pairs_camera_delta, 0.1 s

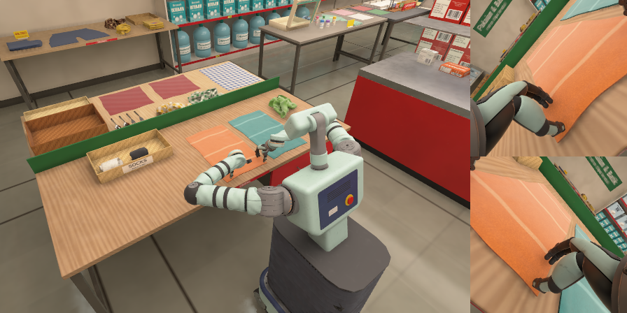R 148 9 1609, 0 77 64, -58 -52 62, 40, tips 13 13 104, 18 66 105, 3 66 105. L -38 91 1507, 0 77 64, 58 52 -62, 40, tips 13 -13 105, 18 -65 105, 4 -66 105. Base. Camera 1814, 0 -77 -64

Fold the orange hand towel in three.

R: position x=+0 y=+3 z=+2 grip=+1 thumb thumb_x=+0 thumb_y=+0 thumb_z=+0 index index_x=+0 index_y=-1 index_z=+0 middle middle_x=+0 middle_y=+1 middle_z=+0 | L: position x=-1 y=+4 z=+3 thumb thumb_x=+0 thumb_y=+0 thumb_z=+0 index index_x=+0 index_y=-1 index_z=+0 middle middle_x=+0 middle_y=+0 middle_z=+0 | base forward=+0 left=+0 turn_left=+0.0
